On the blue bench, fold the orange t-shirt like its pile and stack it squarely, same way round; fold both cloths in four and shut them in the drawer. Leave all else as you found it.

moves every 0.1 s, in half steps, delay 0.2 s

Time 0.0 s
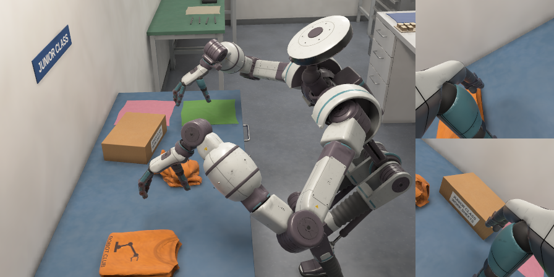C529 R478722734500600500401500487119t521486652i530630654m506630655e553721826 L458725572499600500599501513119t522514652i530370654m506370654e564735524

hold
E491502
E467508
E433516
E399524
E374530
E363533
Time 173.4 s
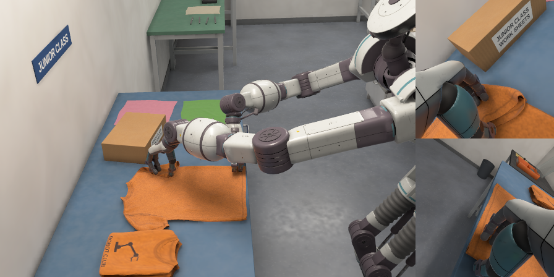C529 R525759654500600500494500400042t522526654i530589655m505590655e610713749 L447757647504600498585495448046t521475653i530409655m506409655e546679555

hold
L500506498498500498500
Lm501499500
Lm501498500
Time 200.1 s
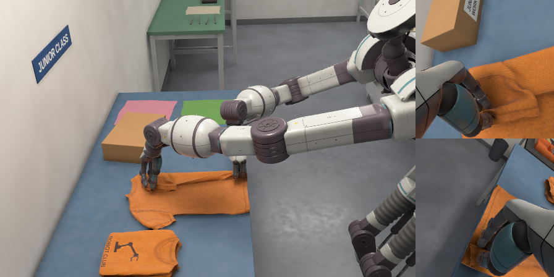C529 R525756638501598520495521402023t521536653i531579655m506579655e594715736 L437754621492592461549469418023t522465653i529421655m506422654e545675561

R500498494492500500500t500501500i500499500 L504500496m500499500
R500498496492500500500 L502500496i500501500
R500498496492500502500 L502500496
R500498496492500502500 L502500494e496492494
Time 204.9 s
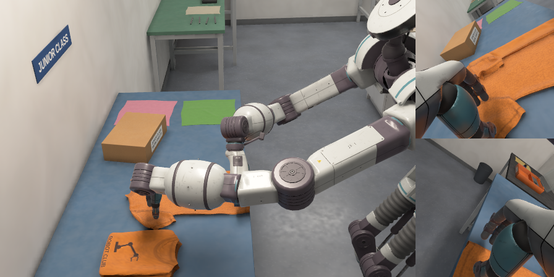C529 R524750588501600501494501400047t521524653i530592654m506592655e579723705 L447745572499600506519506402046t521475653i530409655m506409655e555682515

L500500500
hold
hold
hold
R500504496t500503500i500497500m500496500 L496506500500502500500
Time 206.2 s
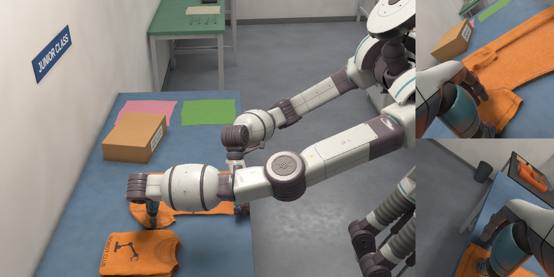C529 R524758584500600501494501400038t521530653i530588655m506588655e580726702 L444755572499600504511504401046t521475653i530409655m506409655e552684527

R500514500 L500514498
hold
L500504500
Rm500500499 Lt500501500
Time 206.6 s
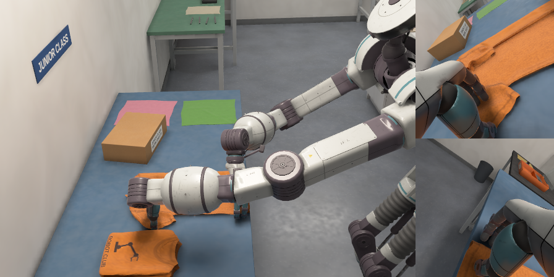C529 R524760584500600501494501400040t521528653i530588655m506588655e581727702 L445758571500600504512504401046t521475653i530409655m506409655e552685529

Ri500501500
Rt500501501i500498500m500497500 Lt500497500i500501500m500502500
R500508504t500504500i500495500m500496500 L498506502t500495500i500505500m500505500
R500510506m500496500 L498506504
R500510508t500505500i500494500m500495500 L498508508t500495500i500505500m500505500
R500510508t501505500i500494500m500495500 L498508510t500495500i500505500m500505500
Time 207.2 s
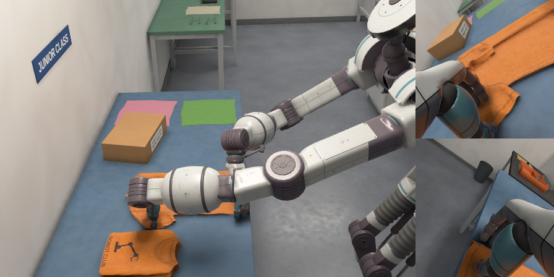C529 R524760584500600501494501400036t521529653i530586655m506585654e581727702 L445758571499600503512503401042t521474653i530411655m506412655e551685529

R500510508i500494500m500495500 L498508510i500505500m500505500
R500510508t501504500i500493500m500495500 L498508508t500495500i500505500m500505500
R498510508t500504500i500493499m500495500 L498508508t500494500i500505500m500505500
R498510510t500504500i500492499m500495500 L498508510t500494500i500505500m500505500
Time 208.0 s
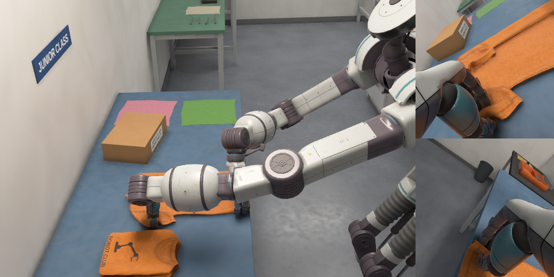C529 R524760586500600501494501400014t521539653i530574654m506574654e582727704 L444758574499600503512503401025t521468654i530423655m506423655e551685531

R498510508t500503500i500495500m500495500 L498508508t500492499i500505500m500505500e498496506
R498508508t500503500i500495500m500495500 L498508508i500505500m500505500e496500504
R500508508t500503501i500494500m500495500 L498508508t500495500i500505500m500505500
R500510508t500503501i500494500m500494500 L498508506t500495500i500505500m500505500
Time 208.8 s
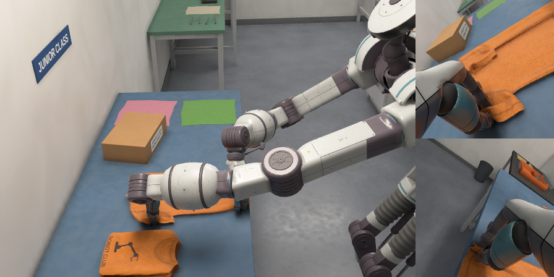C529 R524760588500600501494501400000t521545654i530566656m506564656e582727706 L444758576499600503512503401003t521458654i530434655m506435655e550684532

Rt503528490i498480492m501489495 Lt502479494i499513495m500506497
Rt503530488i498478491m501488494 Lt503470489i499519492m501509495
Lt503467487i498521491m501510495
hold
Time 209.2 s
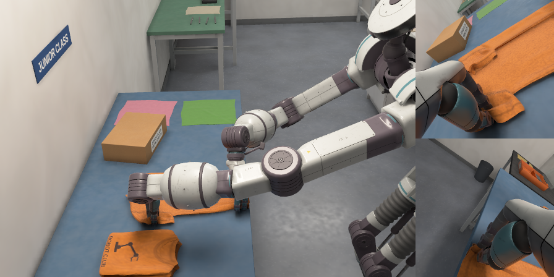C529 R524760589500600501494501400000t521545654i528564655m506563655e582727706 L444758576499600503512503401000t521457655i530436655m506438655e550684532

Lt503469488i493518492
Rt503530488
Li492516493
hold
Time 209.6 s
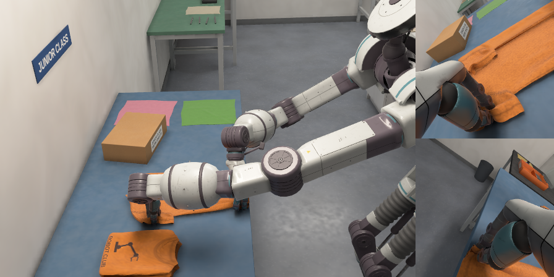C529 R524760589500600502494502400000t521546654i532563655m505559654e582727706 L444758576499600503512503401000t521455654i536439655m506439654e550684532

Li494517492
Li502521491
hold
hold
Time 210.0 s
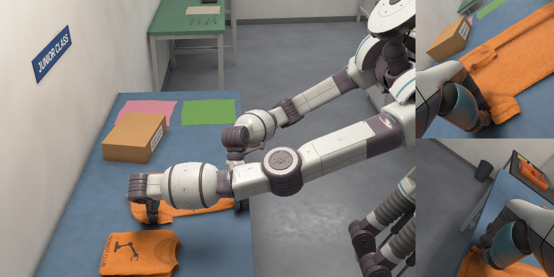C529 R524760589500600502494502400000t521546654i532563655m505559654e582727706 L444758577499600503512503401000t518455654i525436655m506439655e550684532

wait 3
R500506500 L500500500502500500500
R500500502 L500492502502500502500
R502494502498500500500 L500478504504500504500
R502488502 L500468508504500504500
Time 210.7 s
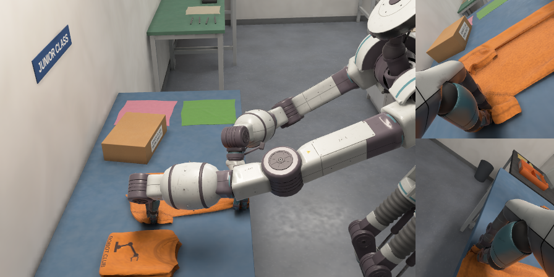C529 R524760589500600502494502400000t521546654i532563655m505559654e582727706 L444758577499600504512504401000t519455654i527435655m506439655e551684530

R502484504496500500500 L500464512502498504500
R500484506494500500500 L500466518502498504500
R500490508494500498500 L500470522500496506500
R500494508494500498500 L500474524
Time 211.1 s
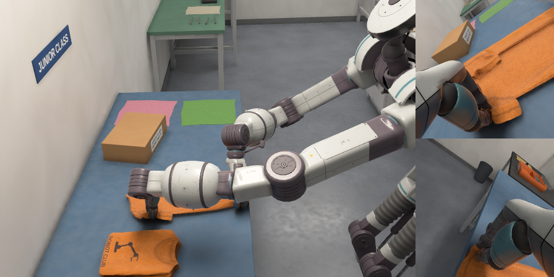C529 R524757589499600499494499400000t521546654i532563655m505559654e583726707 L444751579496600505512506401000t519455654i527435655m506439655e552683525

R500494510494500500500 L500476526498496504500
R500494510494500500500 L500478530498494504500
R500494512494500500500 L500480532498494506500
R500496512494500500500 L498484532498496506500e498488494
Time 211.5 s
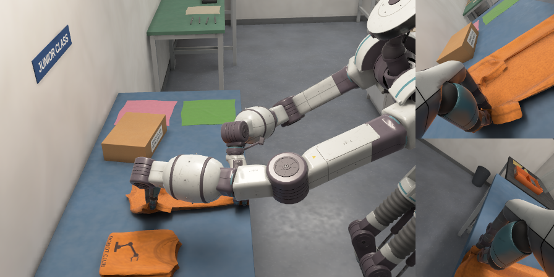C529 R524755591500600496494496400000t521546654i532563655m505559654e584727709 L443746583493600504514505401000t519455654i527435655m506439655e553682522

R500498512494500500500 L498488534496496504500
R500498512492500500500 L498492538494494504500
R502500514492500500500 L500496540492494504500
R500500514494500500500 L500498540492494504500
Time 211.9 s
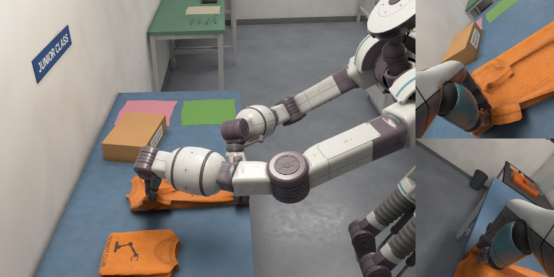C529 R524754593500600491494491401000t521546654i532563655m505559654e586727712 L443742590489599501518503402000t519455654i527435655m506439655e553680520

R500500514494500500500 L500496540492494504500
R500502514494500500500 L500500538490496504500
R500502514494500500500 L498498540490496504500
R500500514492500500500 L498500540490496502500
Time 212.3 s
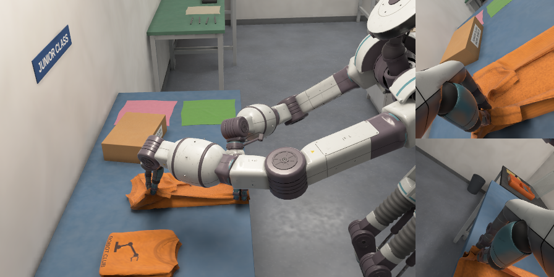C529 R524754596499599486494486401000t521546654i532563655m505559654e590729716 L443742599486599494523497403000t519455654i527436655m506439655e551678524

R500502514492500500500 L498504538488496502500
R500504512492500500500 L498510538488498502500e486482534
R500504510494500500500 L498514538488498502500e488484538
R500506512494500500500 L500518534488498502500
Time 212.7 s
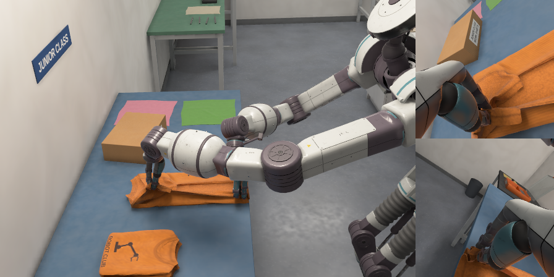C529 R524754598499598481494481402000t521546654i532563655m505559654e593729718 L443742606485598487526491404000t519455654i527436655m506439655e549676529

R500506510494500500500 L500522534488500502500
R502508508494500500500 L500526530488500502500
R500506506494500502500 L498522526490498502500
R500506506494500500500 L500520522492498500500
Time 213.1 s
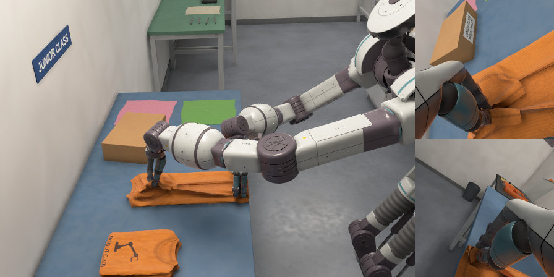C529 R524755601499597476494476403000t521546654i532563655m505559654e596731720 L443745613484596478527483405000t519455654i527436655m506439655e547674537

R500504506496500500500 L500516516494500500500
R500504504 L500512512496500500500
L500508504
L500504502498500502500
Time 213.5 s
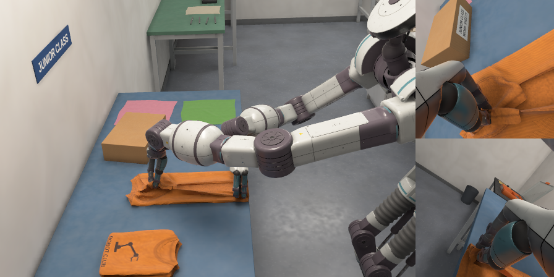C529 R524756602498596473494473404000t521546654i532563655m505559654e599732721 L443750618484595472527477407000t519455654i527436655m506439655e546675545

L500500500
hold
hold
hold
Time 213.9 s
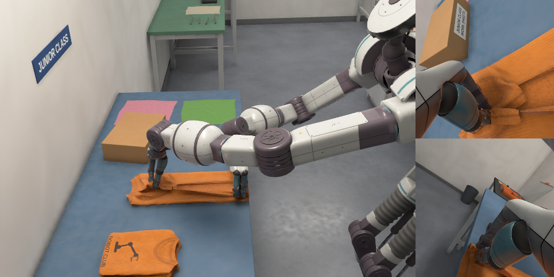C529 R524756602498596473494473404000t521546654i532563655m505559654e599732721 L442750618483594471528476407000t519455654i527436655m506439655e546675545

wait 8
R500500502 L498502504
R502500504 L494504506500502498500
R502500506 L492504508500504498500
R500500506 L492504508500504500500
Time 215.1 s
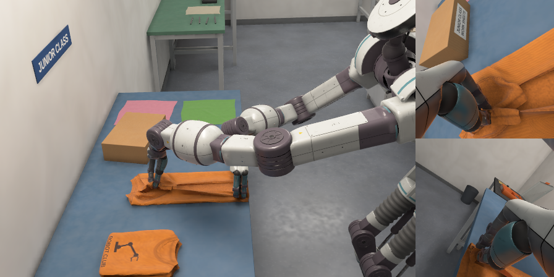C529 R524756602498596473495473404000t521546654i532563655m505559654e599732721 L442751619483594471528476407000t519455654i527436655m506439655e546675545

R500500506 L494504506
L496502504500502502500
hold
hold
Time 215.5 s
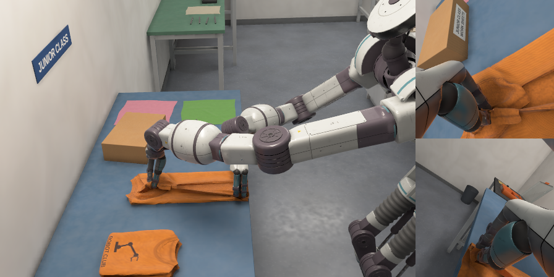C529 R525756603498596473494473404000t521546654i532563655m505559654e599732722 L441752620483594471525476406000t519455654i527436655m506439655e546676550

hold
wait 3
R502500502502500500500t503528489i497482492m501494496 L498500502504500498500t505471489i501519492m501508495
R502498504506500500500t502514494i498496498m501504499 L498498504508500498500t504485494i502507497m500498498
R500498506510500500500t501496498i500512500m501516501 L498498506510500500500t503503498i503490500m500490498
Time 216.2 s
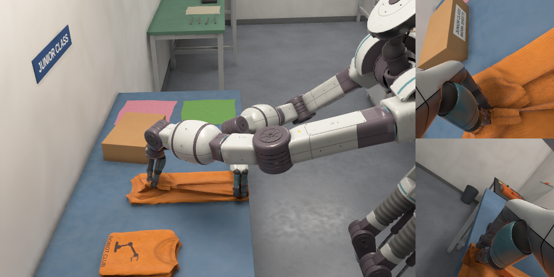C529 R525756603498596473495473404000t520546654i530563655m505559654e599732722 L440751620483595472525477406000t519455654i527436655m506439655e546676550

R500496504510500500500t503487500i502518501m500520501 L498498504510500500500t503513499i503482499m500483500
R500496504510500498500t502484500i501519499m501517500 L498498504510500500500t502515500i501481499m500485500
R500496504510500498500t501487501m500512500 L498496504510500500500m500485501
R500496504510500500500t500496500i501505499m500506500 L498498504510500500500t500504501i500496500m500493501
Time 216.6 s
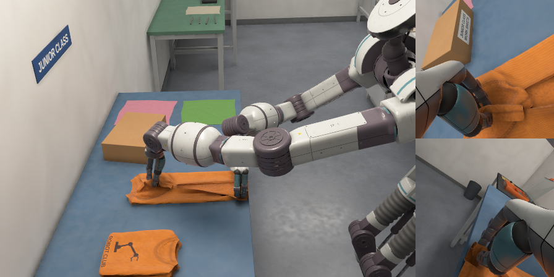C529 R525756605499598479495479402016t521540653i529576655m506576654e598730723 L440751621483596478525483405016t522461653i530424655m506426654e546677549

R500496504510500500500 L498498504510498500500
R500496506510500500500i500499500 L498498504510498500500
R500498504510500500500e484486504 L498498502510500500500t500499500i500501500
R500498504510500500500 L498500502510500500500
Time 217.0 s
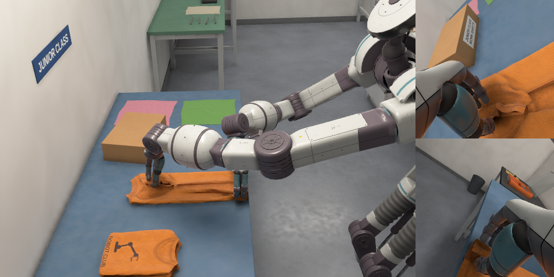C529 R525755606499599486494486401031t521532653i530584654m506584654e595728722 L440750623484598485525490404032t522468654i530416654m506416655e547679548

R500498504508500500500 L498498504510500500500
hold
R500500502502500498500
hold
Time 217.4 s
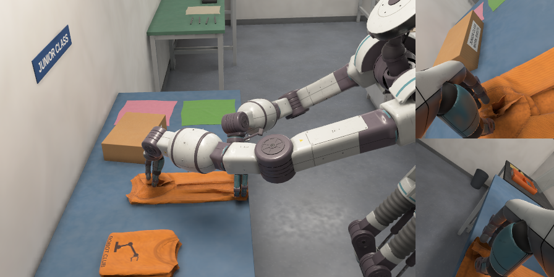C529 R525755607499600492494492400031t521532653i530583654m506584654e592725723 L439750624484598492525496403031t522468653i530417654m506416655e547681546

R498498500500500500500
hold
hold
hold
R502504500504500500500 L500504500504500500500
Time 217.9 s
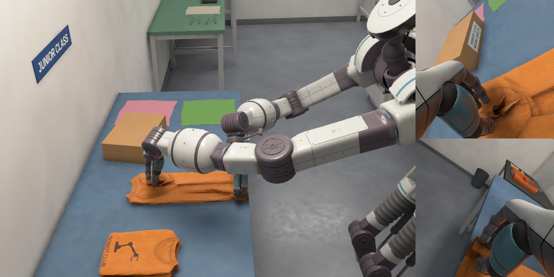C529 R525755607500600493494493400031t521532653i530583654m506584654e591725723 L439750624484598492525496403031t522468653i530417654m506416655e547682546

R502508502508500500500 L500508500506500500500
R502510502510500500500 L500514502510500498500e504508498
R500510504514500500500 L500514506512500498500e504512500
R502508510514500498500 L500510508512500500500e506516500
R502506516512500498500 L500508514512500500500e506516504
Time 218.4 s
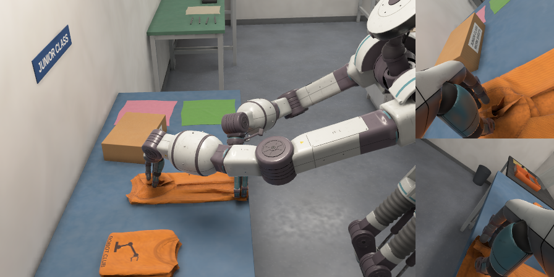C529 R525756608500600497494497400031t521532653i530583654m506584654e590724722 L440752624484599496525500403031t522468653i530417654m506416655e548683545

R500502520508500500500 L500502522
R502502522 L502506528504500500500
R502500524502500500500 L498502532
R500502524 L498502530
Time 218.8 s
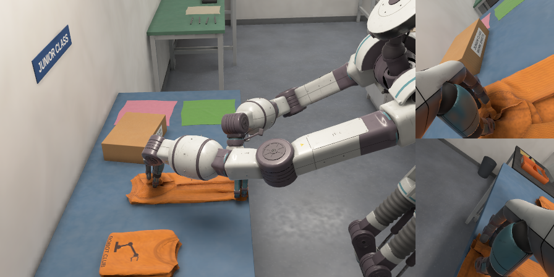C529 R526757611500600506494506400031t521532653i530583654m506584654e588722722 L440753627485599504525508404031t522468653i530417654m506416655e549686547

R500500524502500500500 L498500532502500502500
R500500524m500499500 L498500530
R500500522502500500500 L498500530
R500500520 L498498532
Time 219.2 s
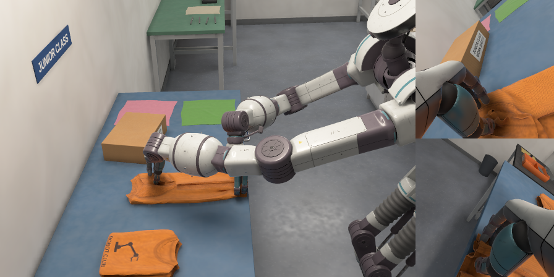C529 R526758616500600507494507400031t521532653i530583654m506584654e590721726 L439754634484599505525509404031t522468653i530417654m506416655e548686552

R498500520502500500500 L498500528502500500500
R498502518 L498502524
R500500512 L498502518
R500500508 L498498512
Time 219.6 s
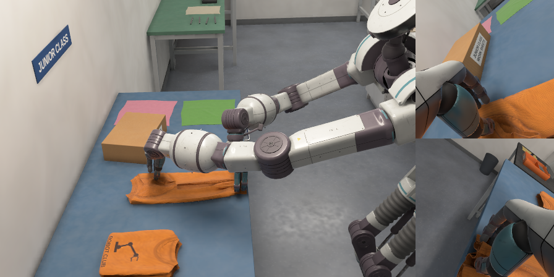C529 R526758621500600508494508401030t521532653i530583654m506583654e592720729 L439754641484599507525510404031t522468653i530417654m506416655e548686560

L500498508
hold
hold
hold
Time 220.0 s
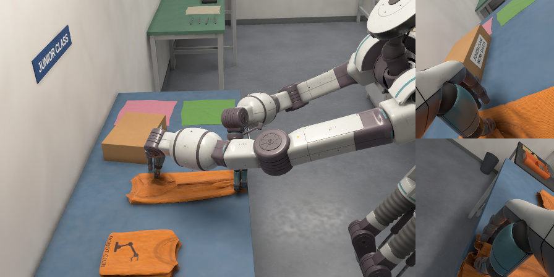C529 R526758622500600508494508401030t521532653i530583654m506583654e592719730 L439754644484599507525510404031t522468653i530417654m506416655e548686562

R496486500498500500500t500496500i500504500m500504500 L500486498500498500500t500503500i500497500m500497500
R492472502496500500500t500493500i500508500m500508500 L500470498500494500500
R488462504494500500500t500490500i500511500m500511500 L496454496500488500500e496476462
R486464504492500500500t500489500i500511500m500511500 L498454494500482500500e494472456
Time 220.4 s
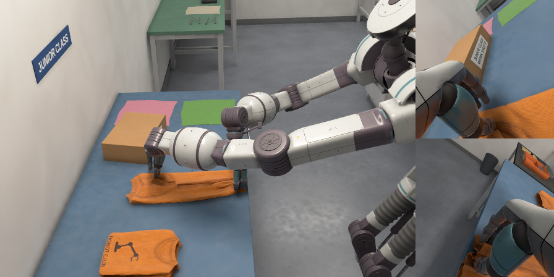C529 R525755623500600507494507400037t521529653i530587654m506587654e592719730 L439750643484598506527510404035t522470653i530415654m506414655e548685559

R484476504t500488500i500511500m500511500 L494462488502476498500e496478456
R484490502t500488500i500511500m500511500 L494478486504474496500e498486462
R486500500498500500500t500488500i500511500m500511500 L492488480504474496500
R486498500t500488500i500511500m500511500 L490486476504472496500
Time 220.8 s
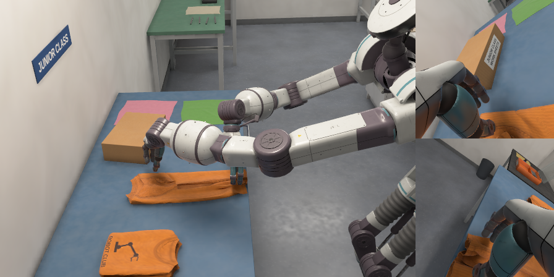C529 R522749623500600503494503400061t521517653i530599654m506599654e591717730 L438743642484599504540511409037t522470653i530414654m506414655e547681552

R488498500t500488500i500511500m500511500 L490488472504472496500
R488498498i500508500m500509500 L490492468502472496500
R488500498498500500500i500505500 L488492464502472498500
R488500498 L488492460502472498500
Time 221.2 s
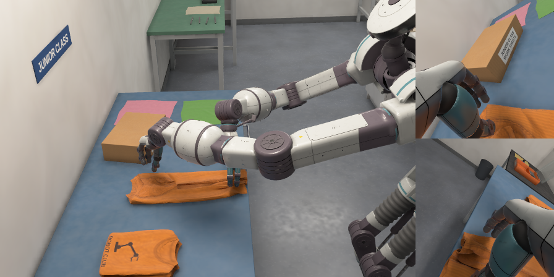C529 R519749623500600502494502400090t521503653i530613655m506613654e590717730 L436741636486599504558511419037t522471653i530414654m506414655e547678545

R490500500 L488494456504474496500e502482468
R492498500 L486494452502474496500
R492500500 L484494446502472496500
R492500500498500500500 L486496446502472496500
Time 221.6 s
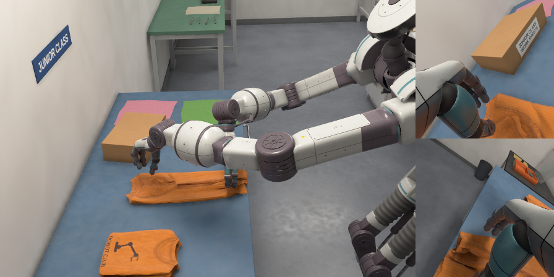C529 R517749623500600501494501400096t521500653i530616655m505616654e589717728 L433739628488599504573511433037t522471653i530414654m506414655e547675539

R494500500 L484496440502472496500
R494500500 L482498438502472496500
L482500440502476498500e504490474
L486500446502480498500e504490478
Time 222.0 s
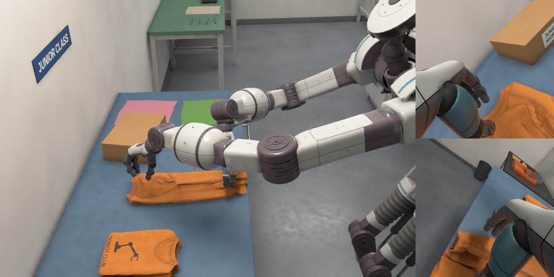C529 R516749623500600500494500400096t521500653i530616655m505616654e589717728 L430738616491600503586510450037t522471653i530414654m506414655e547672533

R500500500498500500500 L490500460500484498500
L492498472500488500500
L496502486
hold
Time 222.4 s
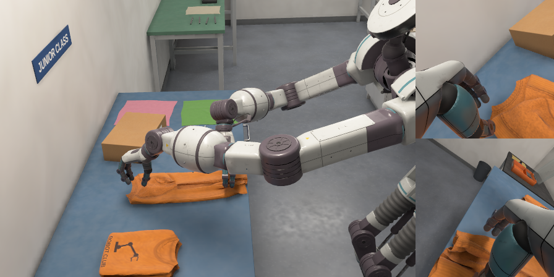C529 R515749623500600500494500400096t521500653i530616655m505616654e588717728 L427738605492600503592509463037t522471653i530414654m506414655e548671528

hold
hold
R502502500t500502500i500498500m500498500
R506504502t500506500i500495500m500495500
R510508502t500509500i500491500m500491500
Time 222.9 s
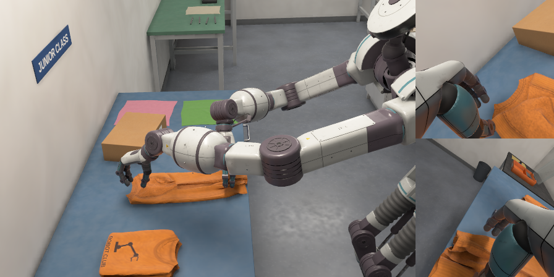C529 R515749623500600500494500400096t521500653i530616655m505616654e589717728 L426738604491600503593509464037t522471653i530414654m506414655e548671527

R512510502t500505500i500495500m500495500
R514512502t500505500i500495500m500495500
R512514502t500502500i500498500m500499500
R508516502t501511500i500493500m500496500
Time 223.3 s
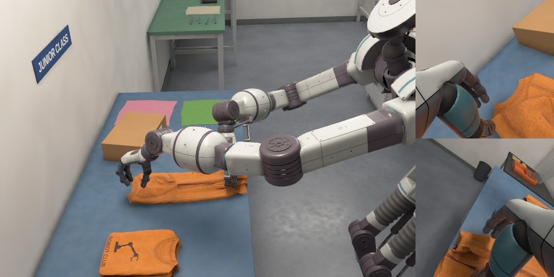C529 R518751623500600500494500400081t521507653i530608655m506609654e591718729 L426738604491600503593509464037t522471653i530414654m506414655e548671527

R504516500t500502500i500498500m500498500
R502518500t500506500i500495500m500497500
R500518500t500497500i500502500m500499500
R500518500498500500500
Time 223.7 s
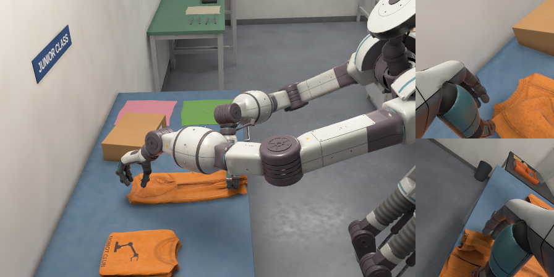C529 R519754623500600500494500400071t522513653i530604655m506606654e592719729 L426738604491600503593509464037t522471653i530414654m506414655e548671527

R500518500t500497500
R500516500
R500514500
R500510500
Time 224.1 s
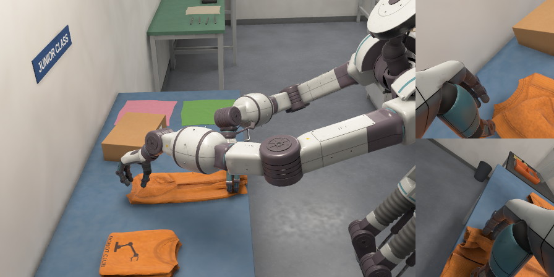C529 R519758623500600499494499400073t522512653i530605655m506605654e593721729 L426738604491600503593509464037t522471653i530414654m506414655e548671527

R500508500498500500500
hold
R500506502500500500500
Ri500499500
